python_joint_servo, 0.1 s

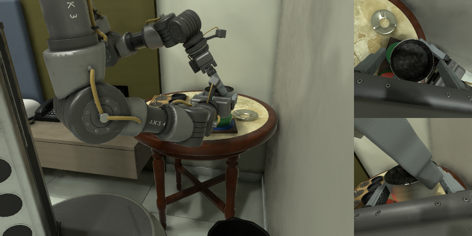R joints -2 1 -14 76 -31 14 -8, 496 -8 268, 72 69 0, 69 -72 0, 91. L joints 19 3 -41 100 -33 -83 -126, 494 -10 304, 46 -19 -87, -38 -93 0, 110. Torso joints 663. Base. Camera 56 -697 532, 36 85 -38, 91 -40 -4
right.servo_j([-0.039, 0.009, -0.239, 1.325, -0.541, 0.244, -0.144])
right.gripper.move(0.091)
left.servo_j([0.328, 0.044, -0.716, 1.742, -0.578, -1.448, -2.194])
left.gripper.move(0.110)
torso.move(0.663)
base.move(0.000, 0.000, 0.000)

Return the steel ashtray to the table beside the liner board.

right.servo_j([-0.039, 0.009, -0.239, 1.326, -0.541, 0.244, -0.144])
right.gripper.move(0.081)
left.servo_j([0.333, 0.070, -0.768, 1.720, -0.486, -1.408, -2.233])
